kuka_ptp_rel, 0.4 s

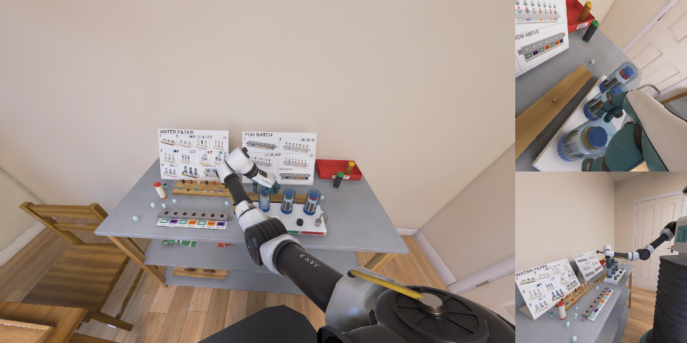R joints 47 -7 51 -41 -110 104, 555 -266 152, 0 1 -100, -32 -95 0, 63, tips 15 7 125, 25 85 125, 6 85 126, -10 42 58, -22 40 52. Torso joints 461. Base. Head -22 40. Camera 73 -35 723, 71 -29 -65, -38 -93 0

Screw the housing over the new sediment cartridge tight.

PTP_REL {A1 -13.18, A2 0.54, A3 24.38, A4 4.33, A5 17.19, A6 -43.44}
GRIP(61.0)
SET_thumb({thumb_x 0.0, thumb_y 2.9, thumb_z 0.1})
SET_index({index_x -1.0, index_y -1.5, index_z 0.1})
SET_middle({middle_x 0.1, middle_y -1.6, middle_z 0.0})
SET_ring({ring_x 0.1, ring_y -0.9, ring_z 5.7})
SET_little({little_x 0.9, little_y -1.2, little_z 4.2})
